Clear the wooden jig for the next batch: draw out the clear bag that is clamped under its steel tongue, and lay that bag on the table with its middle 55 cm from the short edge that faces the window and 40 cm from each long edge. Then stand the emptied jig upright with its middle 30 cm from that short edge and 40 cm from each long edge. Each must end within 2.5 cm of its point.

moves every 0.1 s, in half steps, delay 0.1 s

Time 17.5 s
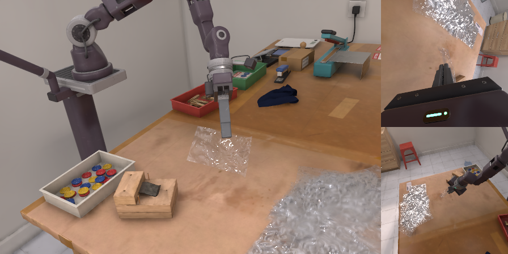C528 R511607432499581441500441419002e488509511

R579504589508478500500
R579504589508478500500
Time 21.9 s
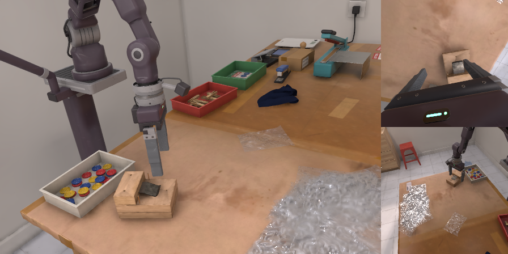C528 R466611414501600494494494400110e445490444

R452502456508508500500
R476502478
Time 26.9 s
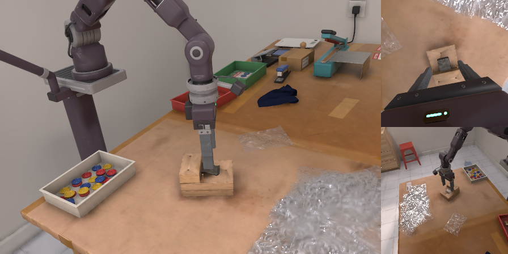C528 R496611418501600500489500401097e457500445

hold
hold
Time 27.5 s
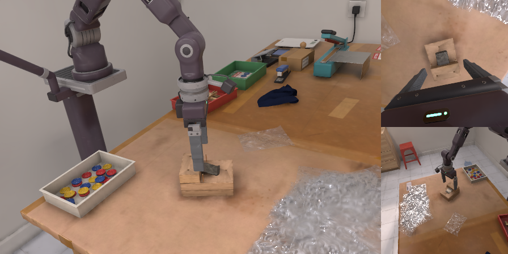C528 R492611419500600500489500401110e457500444

R500560506
R500566502
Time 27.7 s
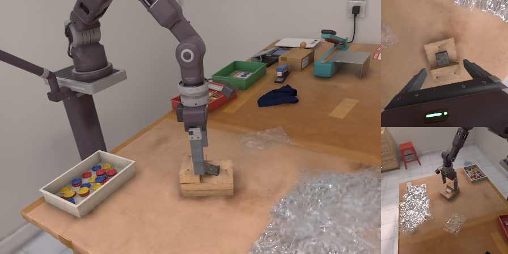C528 R492616419500600500490500401110e459503444

R500562500
R500548500500500500460
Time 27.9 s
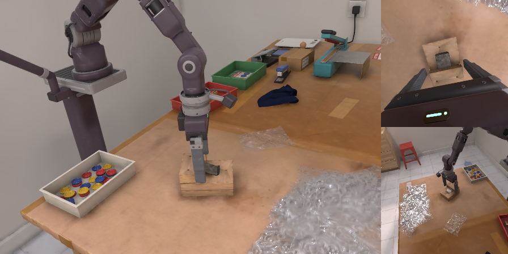C528 R492623419500600500490500401110e462508443

R500528500500500500460
R500514500500500500460
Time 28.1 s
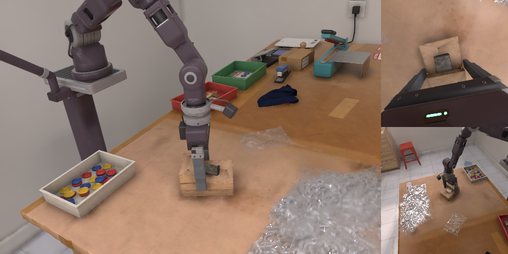C528 R492626419500600500490500401110e462509442

hold
R500502500500500498460
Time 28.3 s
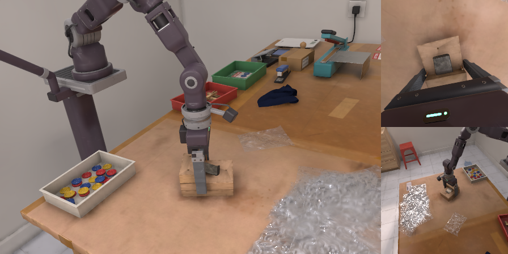C528 R492628419499600500490500401098e463511442

R500502500500500498490
R500502500500500500490
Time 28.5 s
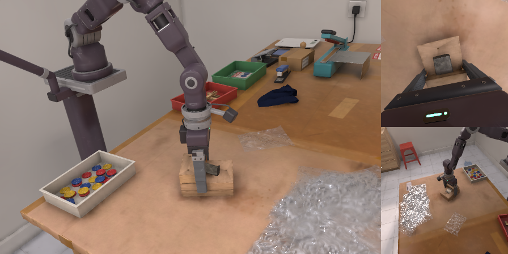C528 R492628419500600500490500401098e463511442

R500502500500500500490
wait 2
R514484498
R528470496
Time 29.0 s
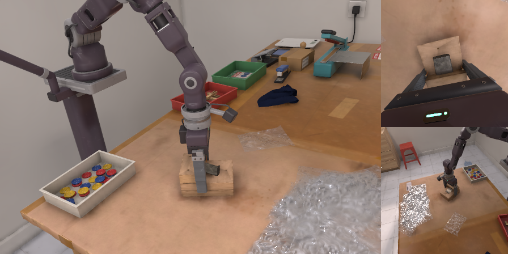C528 R492628419500600500490500401098e463511442

R542478494
R540498496
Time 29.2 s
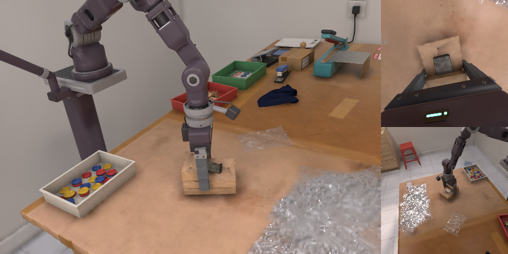C528 R496625419500600500490500401098e463510442

R528506496
R512502498
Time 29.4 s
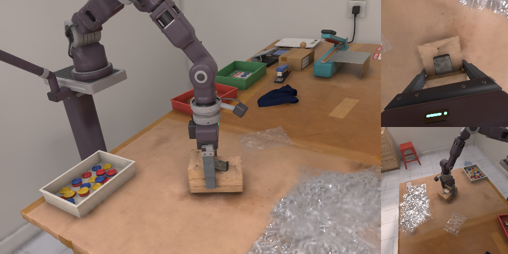C528 R500626418499600500490500401098e465513442

hold
hold
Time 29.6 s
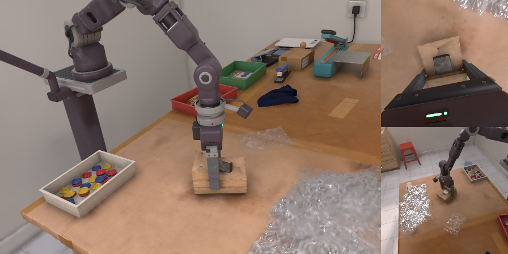C528 R500626418500600500490500401098e465513443

hold
R500504500
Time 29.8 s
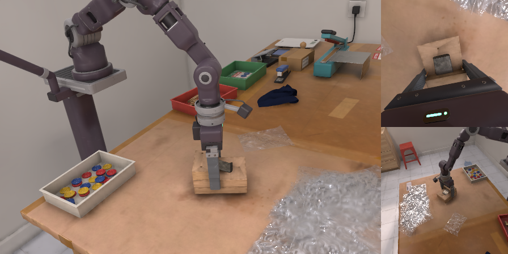C528 R500626418500600500490500401098e465513443

R500510500
R500512500
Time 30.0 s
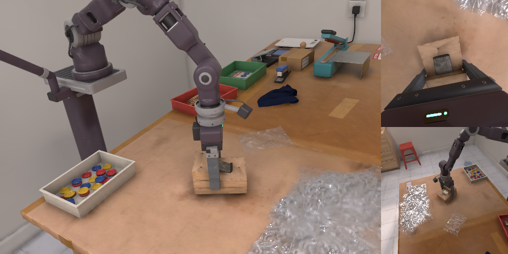C528 R500627418500600500490500401098e465514442

R500510500500500500512
R500506500
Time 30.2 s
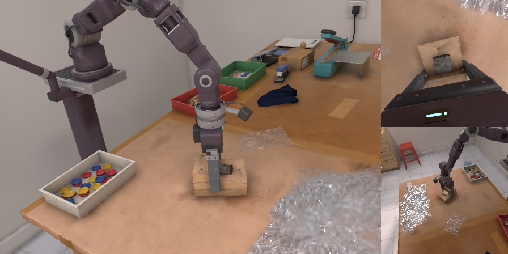C528 R500628418500600500490500401098e465515442

R500504500
hold
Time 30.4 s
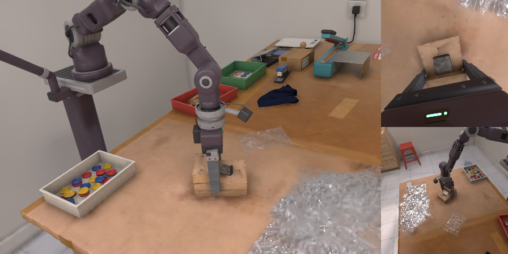C528 R501628418500600500490500401110e466515442

hold
hold
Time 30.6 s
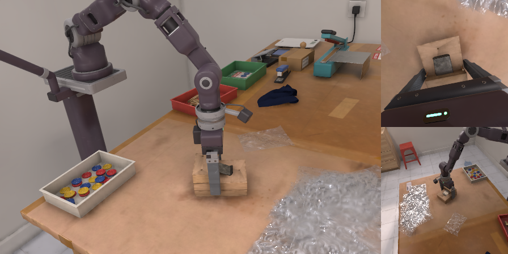C528 R500629418500600500490500401110e466515442

R500478500
R500452500
R498422500
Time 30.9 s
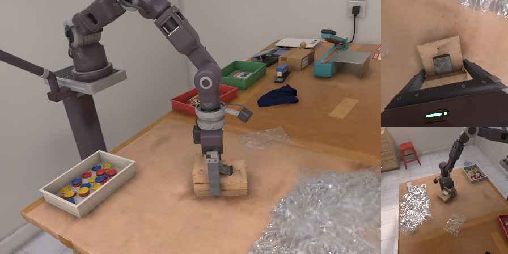C528 R501626418500600500490500401110e465512443

R496404502
R484396512
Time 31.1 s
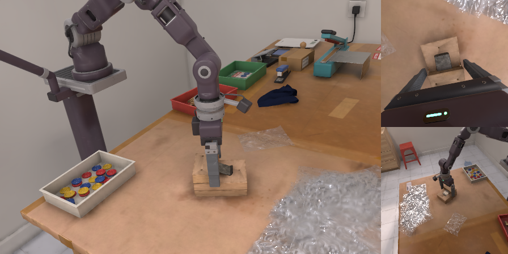C528 R500618418500600500490500401110e462505444

R472404520
R468424524
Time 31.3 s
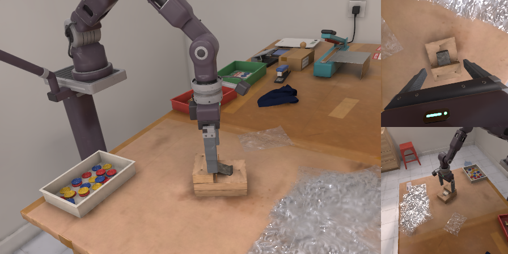C528 R499608420500600500490500401110e458497447

R474450518
R484474512
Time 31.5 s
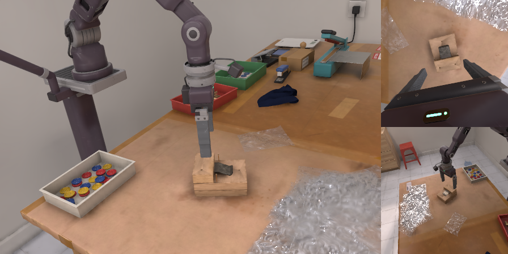C528 R496601422500600500490500401110e455492449

hold
hold
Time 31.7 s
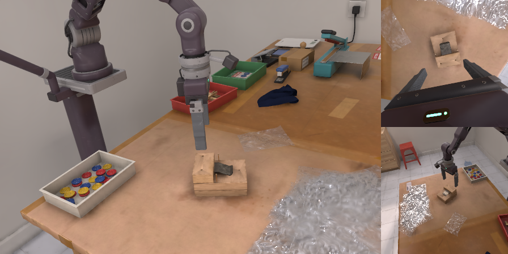C528 R494598423500600500490500401110e454491450

hold
hold
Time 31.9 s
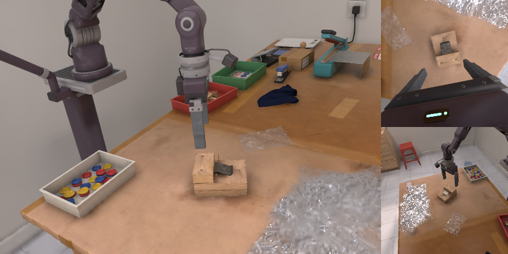C528 R494598423500600500490500401110e454491450

hold
hold
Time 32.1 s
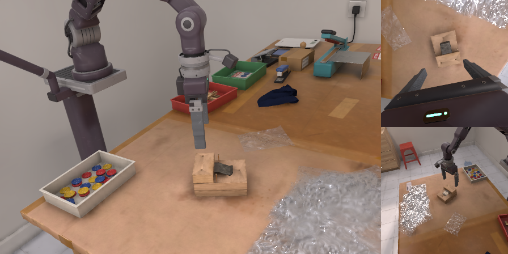C528 R494599423500600500490500401110e454491450

hold
hold
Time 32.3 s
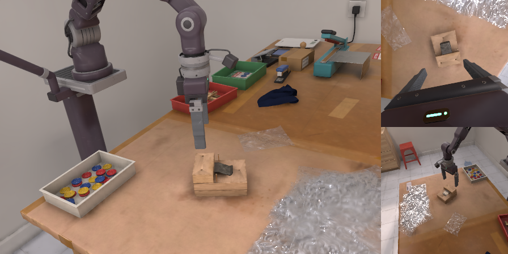C528 R494599423500600500490500401110e454491450

hold
hold
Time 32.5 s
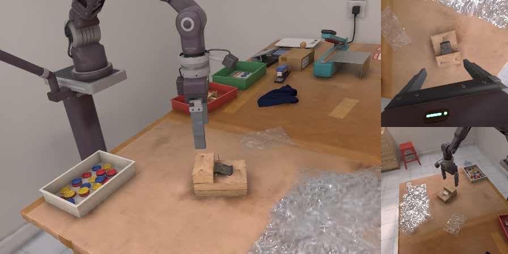C528 R494599423500600500490500401110e454491450

hold
hold
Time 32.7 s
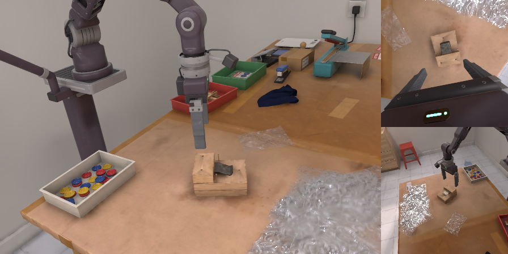C528 R494599423500600500490500401110e454491450

done
